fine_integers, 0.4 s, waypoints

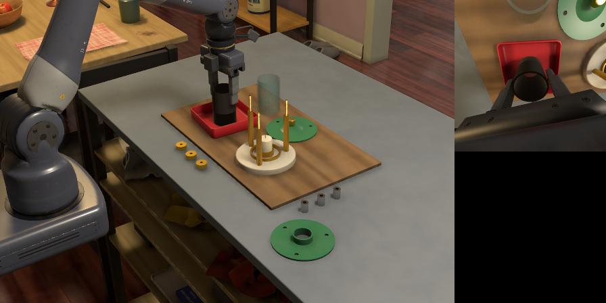R 553 70 86, 0 0 -100, 16 -99 0, 60. Base. Camera -214 -1224 842, 44 73 -52, 85 -53 -4
55281,6962,8635,31267,2530,41,6042,0,0,0

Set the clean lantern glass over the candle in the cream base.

55281,6962,9235,31240,2435,-25,7104,-37,7,2
